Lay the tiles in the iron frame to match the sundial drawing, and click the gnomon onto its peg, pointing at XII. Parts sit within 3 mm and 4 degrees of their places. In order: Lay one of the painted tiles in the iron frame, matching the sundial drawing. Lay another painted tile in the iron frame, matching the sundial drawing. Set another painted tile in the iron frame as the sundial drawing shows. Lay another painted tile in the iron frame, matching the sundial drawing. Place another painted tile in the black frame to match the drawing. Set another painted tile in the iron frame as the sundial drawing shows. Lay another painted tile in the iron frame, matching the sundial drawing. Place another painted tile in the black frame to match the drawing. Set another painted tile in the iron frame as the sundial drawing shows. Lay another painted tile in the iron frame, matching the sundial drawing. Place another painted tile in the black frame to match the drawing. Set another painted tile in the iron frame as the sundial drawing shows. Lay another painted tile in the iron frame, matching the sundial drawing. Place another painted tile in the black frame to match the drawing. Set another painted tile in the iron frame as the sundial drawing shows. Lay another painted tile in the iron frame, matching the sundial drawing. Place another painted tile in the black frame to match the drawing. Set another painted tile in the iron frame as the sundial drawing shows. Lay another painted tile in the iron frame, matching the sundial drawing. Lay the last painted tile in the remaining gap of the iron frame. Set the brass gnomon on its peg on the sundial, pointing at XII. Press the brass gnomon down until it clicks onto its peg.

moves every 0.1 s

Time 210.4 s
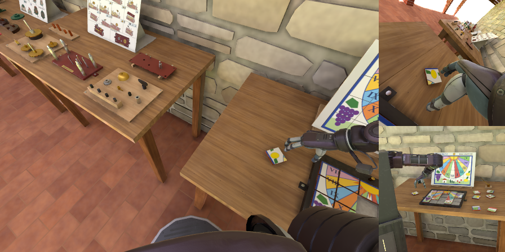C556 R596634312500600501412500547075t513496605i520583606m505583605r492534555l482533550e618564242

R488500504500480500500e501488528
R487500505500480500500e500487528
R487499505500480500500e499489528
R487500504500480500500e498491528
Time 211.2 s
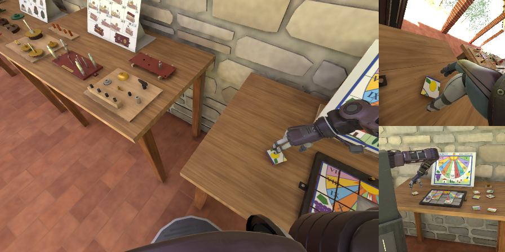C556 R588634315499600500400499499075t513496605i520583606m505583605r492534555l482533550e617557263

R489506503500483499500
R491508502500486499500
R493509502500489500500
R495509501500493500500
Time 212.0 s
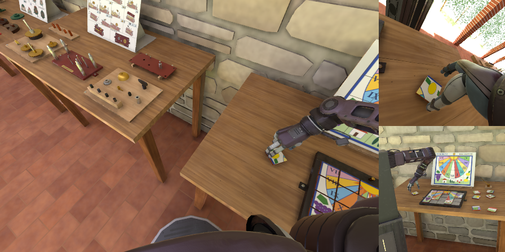C556 R584639317500600500404500473075t513496605i520583606m505583605r492534555l482533550e614557273

hold
hold
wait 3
R500499499
hold
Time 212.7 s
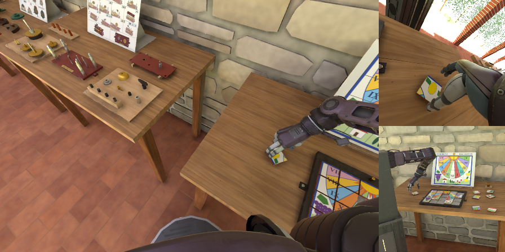C556 R584638316500600500404500473075t513496605i520583606m505583605r492534555l482533550e614557272

hold
R499500500
hold
R499501500t500504500i500496500m500495500
R499508500
R499516499t500504500i500496500m500495500
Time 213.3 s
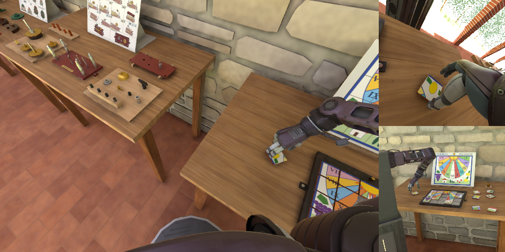C556 R584639317500600500404500473069t513498605i520580606m505579605r492534555l482533550e614557273

R500520499499499501500t500504500i500497500m500495500
R500518500t500504500i500496500m500495500
R499512500m500495500
R499507500t500504500i500497500m500495500e498506502
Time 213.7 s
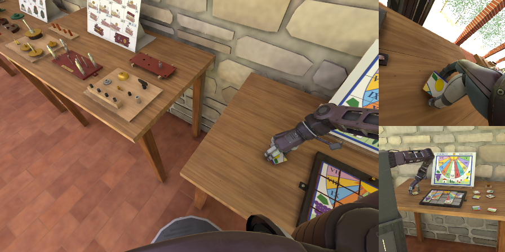C556 R584647316498600499404498472059t513503605i520576606m505573605r492534555l482533550e612559277

R499503499t500504500i500496500m500498500
Rm500501500
R499500500t500504500i500497500
R499500500t500499500i500496500
Rt500498500
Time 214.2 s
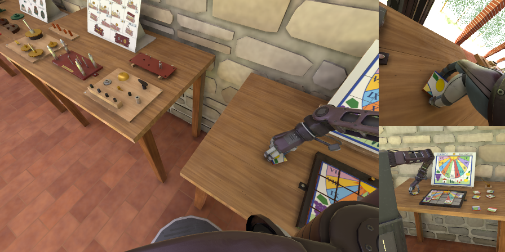C556 R584648317499600500404498472055t513506605i520572606m505573605r492534555l482533550e612561277

Rt500503500i500499500m500498500
Rt500510500i500499500m500495500r500500499l500501498
Rt501515499i500497500m500493499r500500497l501500498
hold
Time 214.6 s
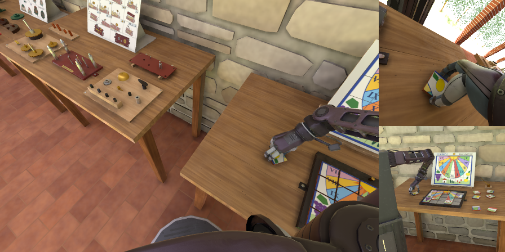C556 R584648317499600500404499472052t513507605i520572606m505572605r492534553l482533548e612561277

Ri500494500m500494499l501500498
Rm500493499r500500498l500500498
R499495500t500510499m500494499r500500498
R499487500t500509500r500500498l500500498
R499477500500502499500i499495500r500500498
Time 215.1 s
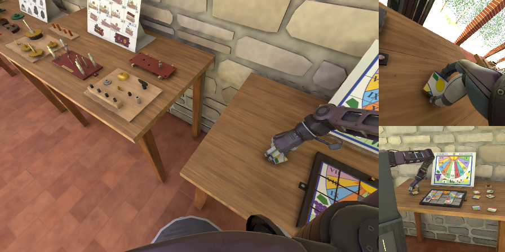C556 R584646317499600500404499472052t513507604i520572606m506571605r492534551l482533546e612560276

R499471499500504499500t501509500m500495500r500500498l500500498
R499471499500508499500i500496500m500496500l500501498
R499476499500512500500t501509500r499501499
R499484499500515500500i500497500
